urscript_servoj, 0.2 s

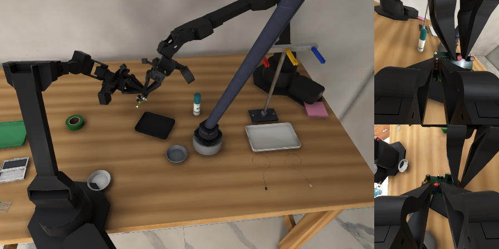R joints 73 22 84 11 36 -163, 212 92 147, 8 63 -77, 77 -53 -36, 14. L joints 39 28 97 65 92 69, 245 85 126, -78 -54 -32, -63 72 29, 7. Camera -363 401 726, 50 -42 -76, -64 -77 1
servoj([1.2664, 0.3760, 1.4646, 0.1951, 0.6320, -2.8417]) # right
rq_move(200) # right
servoj([0.6743, 0.4918, 1.6945, 1.1427, 1.6042, 1.2111]) # left
rq_move(230) # left

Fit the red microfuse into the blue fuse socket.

servoj([1.2587, 0.3663, 1.4586, 0.1991, 0.6549, -2.8559]) # right
rq_move(248) # left
